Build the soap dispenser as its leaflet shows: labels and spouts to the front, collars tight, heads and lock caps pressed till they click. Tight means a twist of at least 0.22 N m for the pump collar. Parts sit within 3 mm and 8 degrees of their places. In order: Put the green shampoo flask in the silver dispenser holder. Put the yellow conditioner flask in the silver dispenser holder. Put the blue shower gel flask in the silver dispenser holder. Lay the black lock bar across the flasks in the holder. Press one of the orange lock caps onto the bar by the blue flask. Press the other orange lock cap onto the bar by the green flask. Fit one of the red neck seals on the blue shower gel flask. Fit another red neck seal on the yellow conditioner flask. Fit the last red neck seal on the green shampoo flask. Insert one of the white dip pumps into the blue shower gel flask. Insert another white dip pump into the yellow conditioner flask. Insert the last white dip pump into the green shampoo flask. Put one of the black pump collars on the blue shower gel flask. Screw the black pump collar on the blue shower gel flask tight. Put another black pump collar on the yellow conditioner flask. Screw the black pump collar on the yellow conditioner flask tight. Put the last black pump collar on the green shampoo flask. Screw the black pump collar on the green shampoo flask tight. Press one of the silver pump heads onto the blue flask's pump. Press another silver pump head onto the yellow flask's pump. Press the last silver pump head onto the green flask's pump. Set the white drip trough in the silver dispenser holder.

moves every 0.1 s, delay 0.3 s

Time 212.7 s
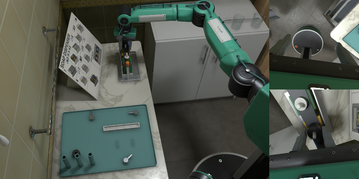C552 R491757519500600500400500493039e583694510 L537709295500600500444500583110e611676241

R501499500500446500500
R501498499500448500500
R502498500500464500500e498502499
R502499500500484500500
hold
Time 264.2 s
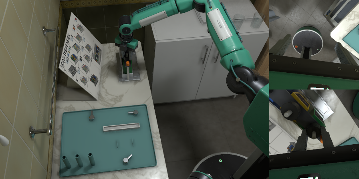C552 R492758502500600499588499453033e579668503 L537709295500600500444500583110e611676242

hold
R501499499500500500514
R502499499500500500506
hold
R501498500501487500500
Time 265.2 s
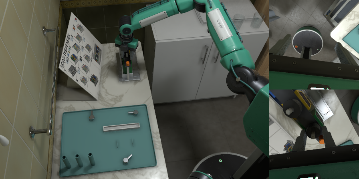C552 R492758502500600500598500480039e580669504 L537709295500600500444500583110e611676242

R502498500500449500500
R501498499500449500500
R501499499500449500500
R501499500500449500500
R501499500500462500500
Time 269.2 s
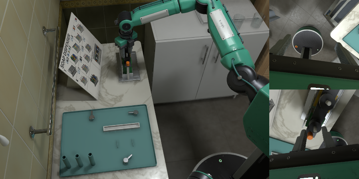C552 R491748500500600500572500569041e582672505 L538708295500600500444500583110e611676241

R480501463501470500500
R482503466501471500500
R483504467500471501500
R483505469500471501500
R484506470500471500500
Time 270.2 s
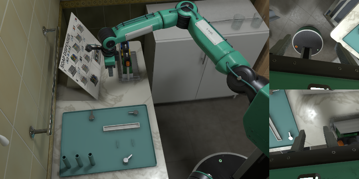C552 R471750466500600500478500598046e559691499 L537709295500600500444500583110e611676241

R485510472500471500500
R485511473500471500503
R485513472501471500500
R485513472501471501494
R485514471500471501500
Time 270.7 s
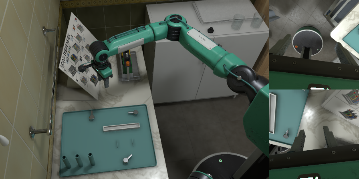C552 R463756452500600500432500573049e548703492 L537709295500600500444500583110e611676241

R485517471500471500500e477520475
R484520470500471500500e478521473
R483523470501471501500e479521472
R485528471501472501500
R488528476500476501500
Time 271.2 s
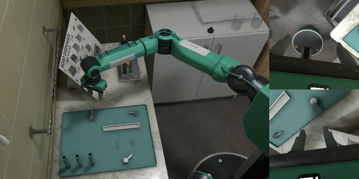C552 R453765437500600500404500529043e537715480 L537709295500600500444500583110e611676241

R493526485500482500500
R497518494500489500500
R500508498
hold
R502498499
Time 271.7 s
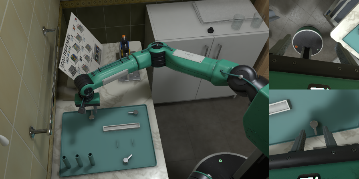C552 R448779427500600500400500491043e531723471 L537709295500600500444500583110e611676241

hold
hold
R502507501501499500500
R503516503
R503522503
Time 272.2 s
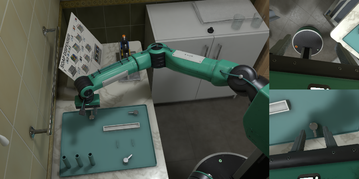C552 R448780427500600500400500490043e531723471 L537709295500600500443500583110e611676241

R502523501
R502519500
R502513500
R502506500
hold
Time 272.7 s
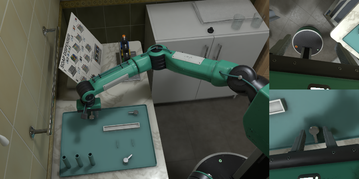C552 R448790428500600500401500489043e531726470 L537709295500600500444500583110e611676242

hold
R501498500500499500471
hold
hold
hold
hold
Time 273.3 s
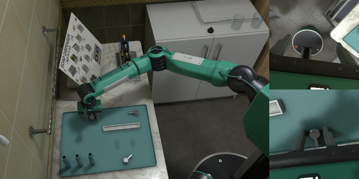C552 R448792428500600500401500489029e531727470 L537709295500600500444500583110e611676242

hold
R502487501500502501500
R503475505500505501500
R507465516500511500500
R513463528500517500500
R516465538500521500500
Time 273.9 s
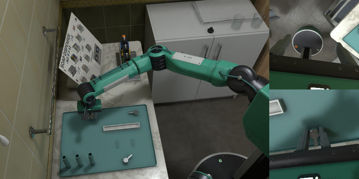C552 R448788429499600501400499492025e532725471 L537709295500600500444500583110e611676242

R518469542499524500500
R518473544499526499500
R518474545500528500500
R518476545500528500500
R519478545500528500500
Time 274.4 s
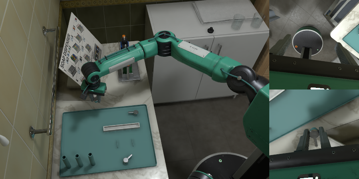C552 R456771447499600500405499530025e541712486 L537709295500600500444500583110e611676242

R519480544499528500500
R518480544499528500500
R518480545500528500500
R519481547500528500500e521476511
R520482548500527500500
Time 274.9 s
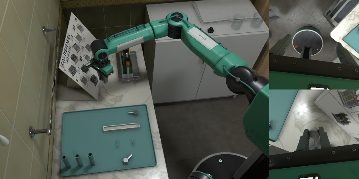C552 R464760471499600500431499573025e554695497 L537709295500600500443500583110e611676241

R520482549500525500500
R520483550500523500500
R520483550500521500500
R520484550500514500500
R520485549500508500500
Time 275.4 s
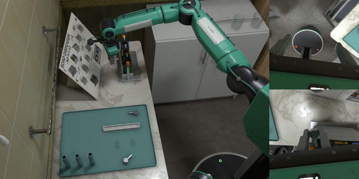C552 R474751496499600500472500596025e567681502 L537709295500600500444500583110e611676241

R520487551
R521489551
R519492547
R517496542501500499500
R512503528
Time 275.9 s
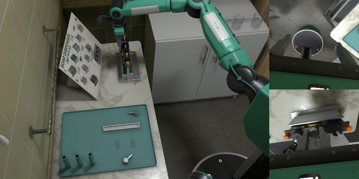C552 R484745522499600500487500599025e575675504 L537709295500600500443500583110e611676241

R507507515
R503506505
R502501501
hold
hold
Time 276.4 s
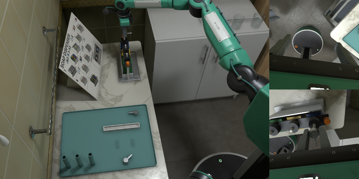C552 R489747535500600500487500599025e576676505 L537709295500600500443500583110e611676241

hold
R501499499499501501500
R501500498499502501500
R501502498
R501504499
R501505500
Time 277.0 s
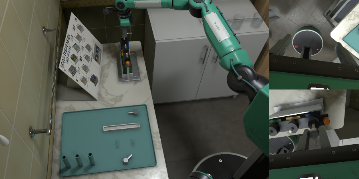C552 R489747535499600500488500599025e577676505 L537709295500600500444500583110e611676241

R501504500
R502505499
R502507499
R502509499
R502511499
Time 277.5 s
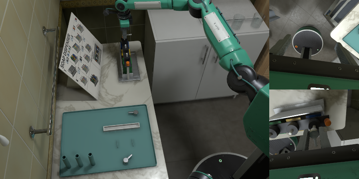C552 R489749535499600500489500599025e576677505 L537709295500600500443500583110e611676241

R501509499
R502509499
R502509500
R502510500
R501511499
